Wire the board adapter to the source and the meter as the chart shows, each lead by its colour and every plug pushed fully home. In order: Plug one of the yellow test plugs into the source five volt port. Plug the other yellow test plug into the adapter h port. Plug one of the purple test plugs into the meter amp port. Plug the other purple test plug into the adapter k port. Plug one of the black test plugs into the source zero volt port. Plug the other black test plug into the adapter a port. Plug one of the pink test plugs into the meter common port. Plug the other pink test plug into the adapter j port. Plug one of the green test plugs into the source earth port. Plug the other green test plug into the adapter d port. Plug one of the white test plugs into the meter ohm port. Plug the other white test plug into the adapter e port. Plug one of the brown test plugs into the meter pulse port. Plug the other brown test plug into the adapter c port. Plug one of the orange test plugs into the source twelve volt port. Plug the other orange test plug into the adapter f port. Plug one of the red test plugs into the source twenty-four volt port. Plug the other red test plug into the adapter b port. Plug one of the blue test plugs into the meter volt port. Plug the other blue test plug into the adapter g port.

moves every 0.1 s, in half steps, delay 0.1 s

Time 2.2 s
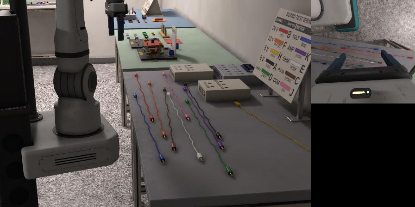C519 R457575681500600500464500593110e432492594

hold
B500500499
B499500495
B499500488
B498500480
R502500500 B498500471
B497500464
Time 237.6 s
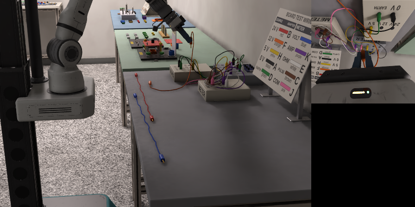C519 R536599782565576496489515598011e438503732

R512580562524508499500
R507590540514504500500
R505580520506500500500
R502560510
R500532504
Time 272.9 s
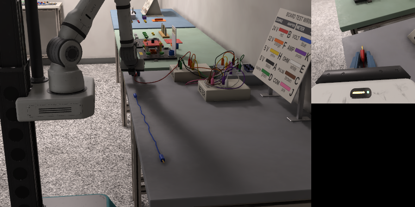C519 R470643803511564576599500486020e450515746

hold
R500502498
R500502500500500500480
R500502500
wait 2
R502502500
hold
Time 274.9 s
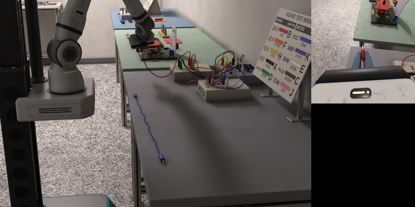C519 R476610803484565575595489530012e436501726

R566444496491466482500
R572452496489468480500
R576462496487470478500
R582470496487472478500
R584478496487474476500
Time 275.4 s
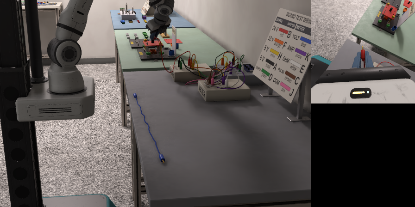C519 R494596802475574562578478559012e441502726

R586482496485474474500
R588488495483476474500
R588494493483476474500
R588498493485478472500
R588498495485480470500
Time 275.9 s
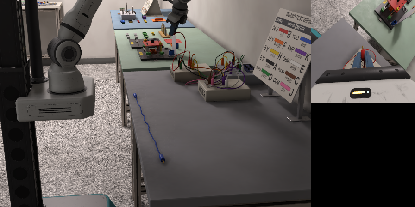C519 R517592800480587545555472579012e452510731

R588500495483482468500
R590502495483484468500
R588504495483484468500
R588504495483484468500
R586506496483486466500
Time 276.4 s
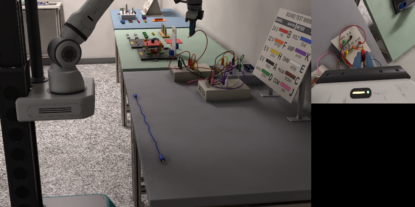C519 R541592799499596529533473590012e462519737

R586508496483488466500
R586510498483488466500
R586512498483488464500
R584516498483488464500
R580520498483490464500
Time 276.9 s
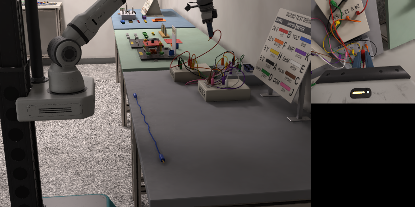C519 R565595798525596515514481597012e470529742

R578528498483492464500
R576532498485492464500
R568540498485492464500
R558552496485492466500
R544570501489494474500
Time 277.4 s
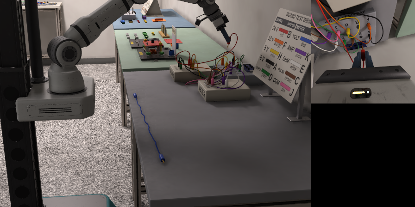C519 R585602797553585505502493600012e475538747

R532582501493496482500
R520578501
R510560500
R504532500
R500510500500500500500
